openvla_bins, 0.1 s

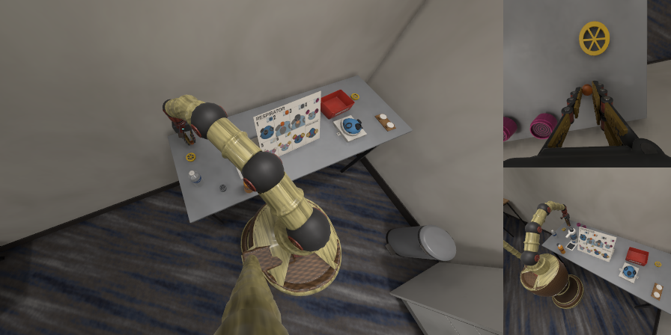R -383 -171 1060, 0 41 91, -97 21 -10, 22. Base. Camera 934, 1 -41 -91

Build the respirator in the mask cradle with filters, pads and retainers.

135 123 120 128 128 128 33 128 128 128
